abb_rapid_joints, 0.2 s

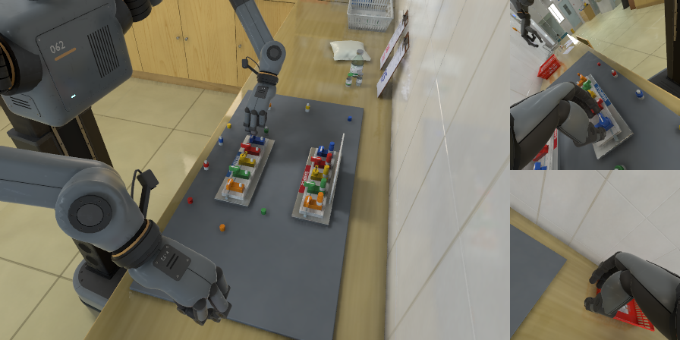R joints 99 94 -112 114 72 -38 49, 611 -352 251, 1 1 -100, 100 3 1, 28, tips 17 24 123, 25 68 125, 6 69 124, -13 40 67. L joints 82 92 -125 105 -27 40 70, 424 277 90, -1 -1 -100, -6 100 0, 28, tips 17 -24 124, 26 -69 124, 6 -69 124, -13 -41 66. Torso joints 699. Base. Camera 786 -546 755, -29 66 -69, 92 40 0
T_ROB_R: MoveAbsJ [99.0,94.3,-111.6,113.7,72.1,-37.8,49.0], vmax, fine, tool0;
T_ROB_R: g_MoveTo 27.6;
T_ROB_R: Set_thumb [16.7,24.5,123.3];
T_ROB_R: Set_index [25.5,68.4,125.1];
T_ROB_R: Set_middle [5.6,68.7,124.5];
T_ROB_R: Set_ring [-13.1,40.2,66.5];
T_ROB_L: MoveAbsJ [82.3,91.7,-124.5,104.8,-26.6,40.4,70.4], vmax, fine, tool0;
T_ROB_L: g_MoveTo 28.1;
T_ROB_L: Set_thumb [17.0,-24.3,123.7];
T_ROB_L: Set_index [25.5,-68.9,124.3];
T_ROB_L: Set_middle [5.6,-69.0,124.3];
T_ROB_L: Set_ring [-13.1,-40.5,66.5];
Set_torso [699.0];
Set_base [0.0,0.0,0.0];

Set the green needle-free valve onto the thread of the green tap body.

T_ROB_R: MoveAbsJ [99.0,94.2,-111.6,113.6,72.1,-37.8,49.0], vmax, fine, tool0;
T_ROB_R: g_MoveTo 27.7;
T_ROB_R: Set_thumb [16.6,24.5,123.2];
T_ROB_R: Set_index [25.4,68.5,125.0];
T_ROB_R: Set_middle [5.6,68.8,124.4];
T_ROB_R: Set_ring [-13.3,39.8,66.3];
T_ROB_L: MoveAbsJ [78.1,99.4,-124.8,109.6,-21.3,26.6,77.3], vmax, fine, tool0;
T_ROB_L: g_MoveTo 27.9;
T_ROB_L: Set_thumb [16.4,-24.3,123.7];
T_ROB_L: Set_index [25.3,-69.0,124.3];
T_ROB_L: Set_middle [5.6,-69.1,124.2];
T_ROB_L: Set_ring [-13.3,-40.2,66.1];
